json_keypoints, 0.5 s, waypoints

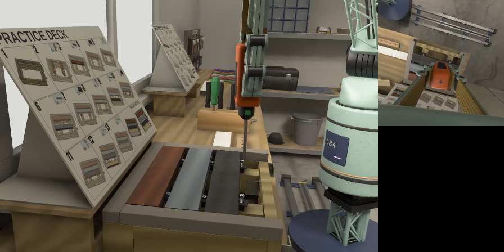R 850 500 290, -1 -1 -100, 37 93 -1, 41. Base. Camera 1185 1058 388, -35 -89 -28, -93 36 3
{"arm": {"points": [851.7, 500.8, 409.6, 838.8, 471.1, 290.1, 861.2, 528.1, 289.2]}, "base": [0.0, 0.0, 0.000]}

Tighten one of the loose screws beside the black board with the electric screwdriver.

{"arm": {"points": [876.1, 547.8, 394.0, 866.8, 524.2, 273.9, 885.6, 572.2, 274.1]}, "base": [0.0, 0.1, 0.000]}
